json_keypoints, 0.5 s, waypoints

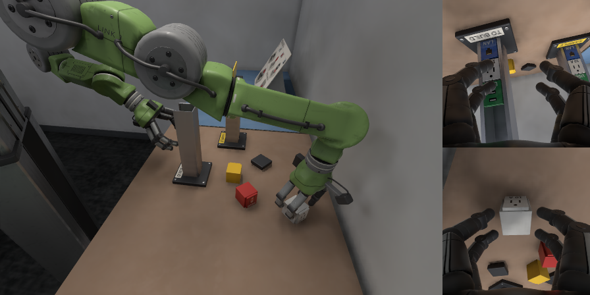R 476 -452 49, -1 12 -99, -100 0 1, 58, tips 18 -37 146, 18 37 146, -18 37 146, -18 -37 146. L 301 -86 115, 55 -47 -69, 76 63 17, 64, tips 18 40 147, 18 -40 147, -18 -40 147, -18 40 147. Base. Camera 127 -647 492, 42 68 -60, 85 -52 -1
{"right": {"points": [477.1, -466.5, 168.4, 515.4, -451.5, 49.1, 437.3, -451.6, 49.6], "thumb": [18.4, -37.3, 146.4], "index": [18.4, 36.8, 146.4], "middle": [-18.4, 36.6, 146.2], "ring": [-18.4, -36.6, 146.2]}, "left": {"points": [235.2, -29.4, 197.6, 333.2, -59.8, 122.3, 269.3, -112.8, 107.8], "thumb": [18.4, 40.3, 146.5], "index": [18.4, -39.9, 146.9], "middle": [-18.4, -40.2, 147.0], "ring": [-18.4, 39.8, 146.6]}, "base": [0.0, 0.0, 0.000]}

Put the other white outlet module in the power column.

{"right": {"points": [475.5, -465.5, 159.7, 515.6, -451.0, 40.5, 434.9, -451.1, 40.7], "thumb": [18.4, -37.7, 146.5], "index": [18.4, 38.7, 146.4], "middle": [-18.4, 38.6, 146.2], "ring": [-18.4, -38.5, 146.2]}, "left": {"points": [235.4, -29.5, 197.4, 333.5, -59.8, 122.2, 269.3, -113.2, 107.7], "thumb": [18.4, 40.9, 146.8], "index": [18.4, -40.2, 146.9], "middle": [-18.4, -40.0, 147.1], "ring": [-18.4, 40.2, 146.9]}}
